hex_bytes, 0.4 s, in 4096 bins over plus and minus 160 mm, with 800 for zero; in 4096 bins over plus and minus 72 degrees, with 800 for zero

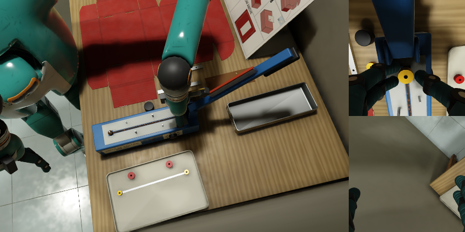R -360 544 50, -23 88 -42, 52 48 71, 126, tips 0 -75 146, 12 74 147, -12 74 147. L -21 731 276, 1 100 -1, 11 -1 -99, 20, tips 0 19 145, 12 -18 147, -12 -19 147. Base. Camera 829, -4 94 34, 100 5 0

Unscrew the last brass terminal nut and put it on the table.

8008008008008008000008008008008008008008008008007F88037FF7FD7FA973FFF8007CC80180083C8038008387FB800800800
